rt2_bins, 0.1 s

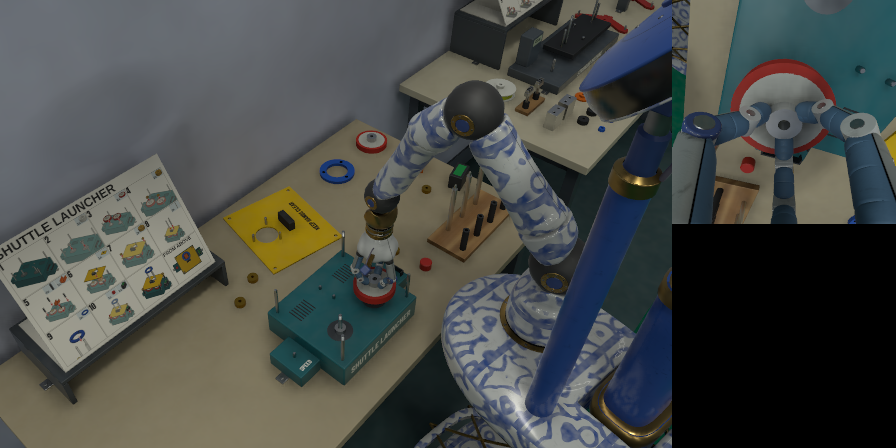R 408 131 883, -1 3 -100, 100 3 -1, 25, tips 0 -21 146, 18 9 147, -17 10 146. Base. Camera -306 813 2022, 56 -44 -70, -62 -78 0

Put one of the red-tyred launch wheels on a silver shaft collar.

0 128 128 126 128 128 128 237 128 128 128 128 128 128 128 128 128 128 128 128
